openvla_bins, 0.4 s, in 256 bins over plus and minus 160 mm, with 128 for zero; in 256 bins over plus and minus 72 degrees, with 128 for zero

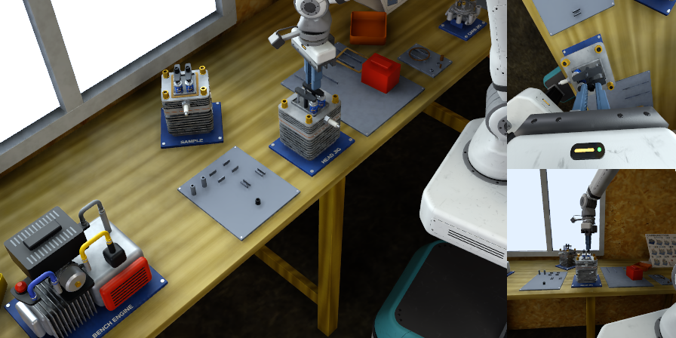R 135 -199 1600, 6 67 74, -47 -63 61, 14. Base. Camera 1247, -6 -67 -74

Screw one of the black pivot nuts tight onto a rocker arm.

128 128 128 125 91 88 15 128 128 128
